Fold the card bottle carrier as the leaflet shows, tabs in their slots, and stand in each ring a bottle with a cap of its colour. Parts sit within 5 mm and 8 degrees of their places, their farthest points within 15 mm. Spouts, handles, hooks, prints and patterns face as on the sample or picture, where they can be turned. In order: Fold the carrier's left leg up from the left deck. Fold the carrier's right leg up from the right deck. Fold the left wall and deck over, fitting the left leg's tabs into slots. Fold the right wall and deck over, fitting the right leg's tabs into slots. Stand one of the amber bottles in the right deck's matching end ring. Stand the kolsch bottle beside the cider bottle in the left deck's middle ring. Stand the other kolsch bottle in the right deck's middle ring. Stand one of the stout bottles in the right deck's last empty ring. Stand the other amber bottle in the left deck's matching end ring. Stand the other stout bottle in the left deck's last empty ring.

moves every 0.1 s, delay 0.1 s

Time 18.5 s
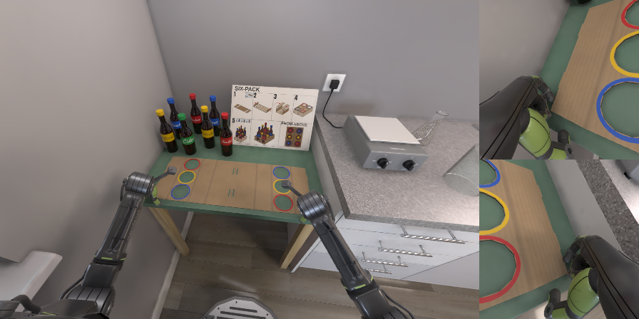C545 R567660334497600498579504561029t516518606i516580607m506544574r490540566l478539559e578630251 L416659353504600495564494423032t516483607i515416610m506456574r490460566l478461559e417628264 E506545

R493507501i501491501 L509493500i503518494
Ri501491501 L510493500i503519494
R493507500i501491501 L511494500i504519493
R493507500i501490501 L511495500i504520493
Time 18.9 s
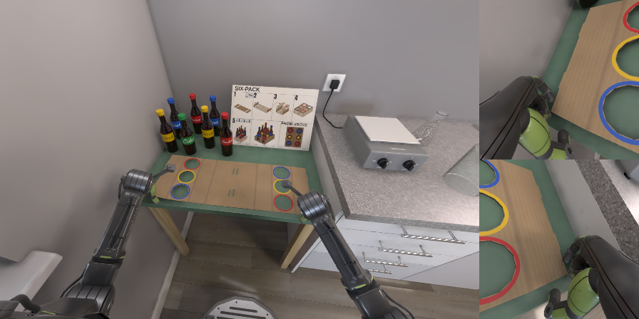C545 R567660334497600498579504561028t516518606i516579608m506544574r490540566l478539559e578630251 L416655353504600495564494424031t516483607i515418609m506456574r490460566l478461559e417627265 E506545

R494507500 L512495500i504520493
L514495499i504520493
R494508500 L515495499i504520493
R495508499i502491500 L516496499i504521493
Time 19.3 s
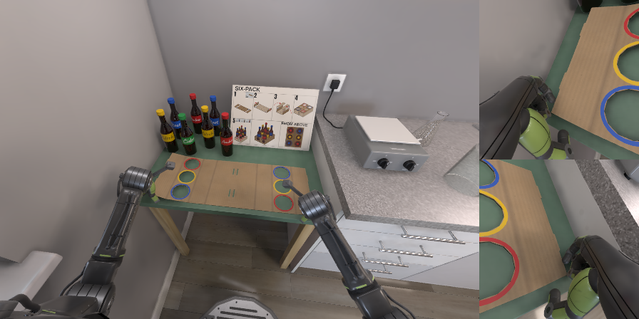C545 R568660335496600498579504561028t516518606i516577608m506544574r490540566l478539559e579630251 L417652353503600496565495424030t516483607i516420608m506456574r490460566l478461559e417627265 E506545

L518496498i504521492
R494507499 L519498498i504521492
R495507499 L509504499
R496507498i501492500 L494512499i502512497
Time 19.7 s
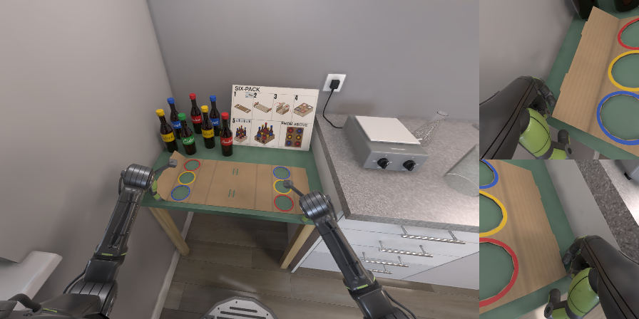C545 R568660335496600498579504561027t516518606i516576608m506544574r490540566l478539559e579630251 L419649354504600497564495423024t516483607i518432602m506456574r490460566l478461559e418627266 E506545

R496507497 L485518499i501506501e490498493
R497506497i501495501 L483516501i499499503e490497494
L488513501i499496504
Ri500499502 L495510500i498492504
